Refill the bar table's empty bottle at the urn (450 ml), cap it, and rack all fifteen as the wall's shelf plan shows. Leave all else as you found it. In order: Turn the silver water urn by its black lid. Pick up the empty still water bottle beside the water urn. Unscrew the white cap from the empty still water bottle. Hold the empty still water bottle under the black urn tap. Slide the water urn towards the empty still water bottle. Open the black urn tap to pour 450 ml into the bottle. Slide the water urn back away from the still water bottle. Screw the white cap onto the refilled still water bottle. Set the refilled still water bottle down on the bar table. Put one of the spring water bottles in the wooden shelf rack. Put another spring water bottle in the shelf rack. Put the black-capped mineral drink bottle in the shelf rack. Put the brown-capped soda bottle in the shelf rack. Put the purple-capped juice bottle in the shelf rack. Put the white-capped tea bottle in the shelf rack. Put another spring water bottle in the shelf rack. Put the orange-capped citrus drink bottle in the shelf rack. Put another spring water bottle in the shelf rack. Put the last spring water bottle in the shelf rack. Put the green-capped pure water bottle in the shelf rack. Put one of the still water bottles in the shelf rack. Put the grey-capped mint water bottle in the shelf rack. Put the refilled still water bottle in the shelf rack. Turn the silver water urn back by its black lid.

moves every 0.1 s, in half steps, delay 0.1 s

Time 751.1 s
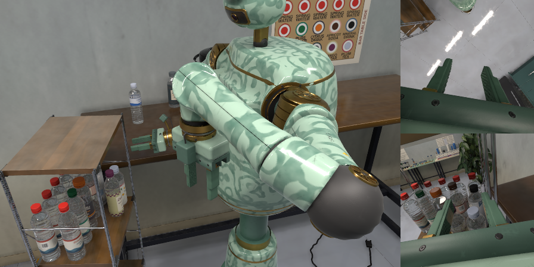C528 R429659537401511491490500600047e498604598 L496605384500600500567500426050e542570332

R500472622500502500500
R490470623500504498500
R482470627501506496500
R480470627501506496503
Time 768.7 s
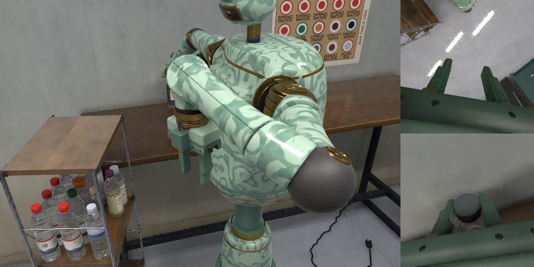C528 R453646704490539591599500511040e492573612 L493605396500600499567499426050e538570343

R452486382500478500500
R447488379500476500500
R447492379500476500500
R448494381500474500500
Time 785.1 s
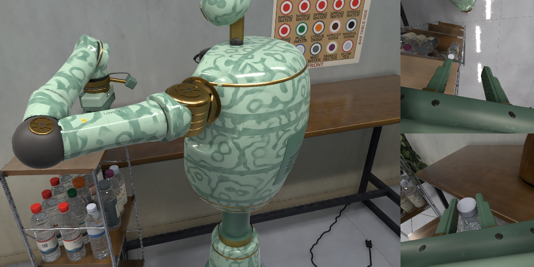C528 R519665559413525543544500590029e593609587 L433605445500600499494499400050e427570377

R384520422500454500500
R384518422500454500500
R385514420500454500500e434548505
R385512420500454502500e422546507
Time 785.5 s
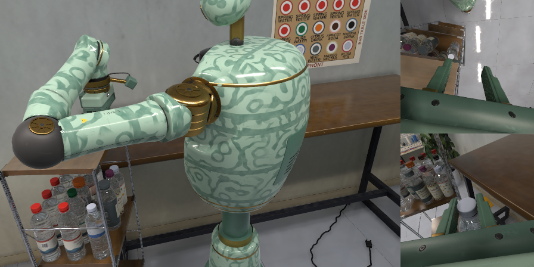C528 R495670543404525513514500599029e582620586 L433605445500600499494499400050e427570377

R387510419498454500500e415542504
R389510419498456500500e409540499
R393508416500460500500e401540492
R398506413500468500500e395540481
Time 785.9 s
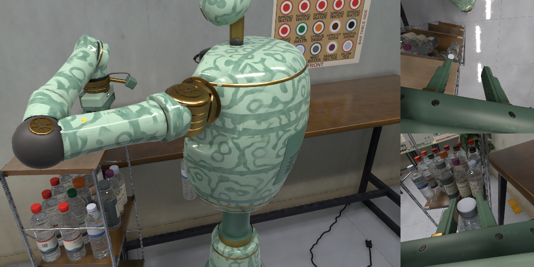C528 R474672528404524486486500599029e568628586 L433605445500600499494499400050e427570377

R402504411500474500500e392538471
R405504406500480500500e392538459
R409502404500488500500e394536447
R414500399
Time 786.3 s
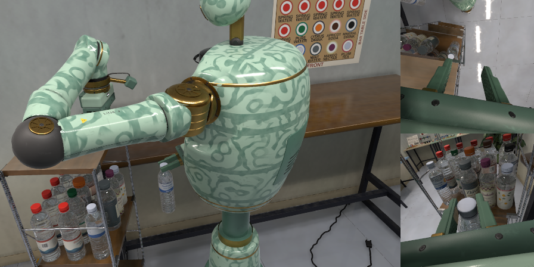C528 R451675507409525467466500594029e541638577 L433605445500600499494499400050e427570377

R418498396
R422496399
R427496405500502502500
R441496425
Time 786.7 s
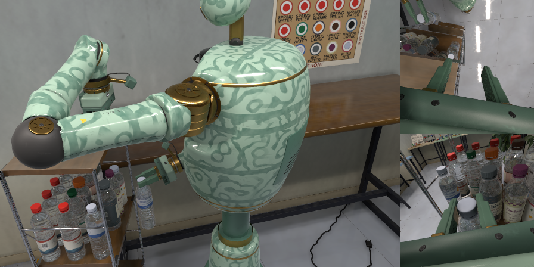C528 R434675486409525467466500594029e523644559 L433605445500600499494499400050e427570377

R458496444500502500500
R479496471
hold
hold
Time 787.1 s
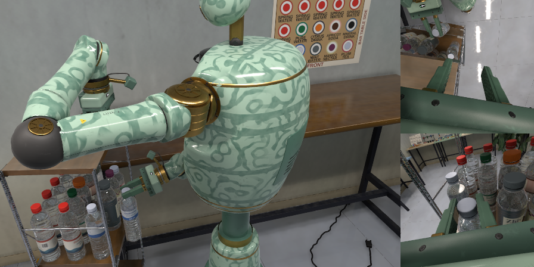C528 R426676476409525468467500594030e518645551 L432605445500600500494500400050e427570377

hold
hold
R476496500
R447496501
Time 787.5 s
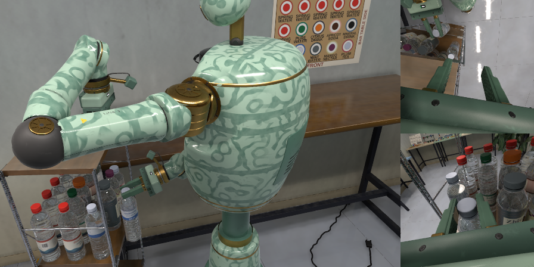C528 R426676477409525468467500594029e517645550 L433605445500600500494500400050e427570377

R423498501
R413500500
R419498499
R435500499
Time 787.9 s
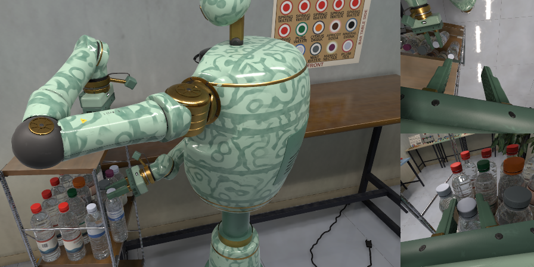C528 R409676476409524468467500594029e506640543 L432605445500600499494499400050e427570377

R461508498
R484514501
R498512500
hold
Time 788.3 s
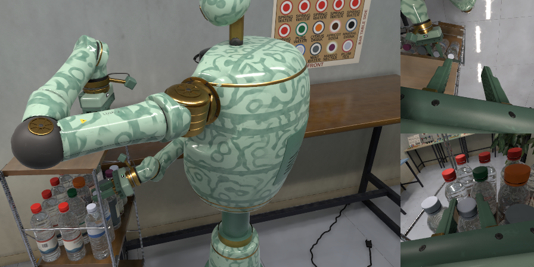C528 R402677476408524468467500594029e503639538 L433605445500600500494500400050e427570377

hold
hold
R500502500
R502500500500500498514
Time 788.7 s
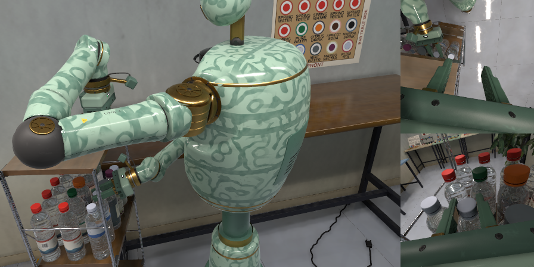C528 R402677476408524468467499594030e503639538 L433605445500600500494500400050e427570377

hold
hold
hold
R506498501 L502498500500498500500
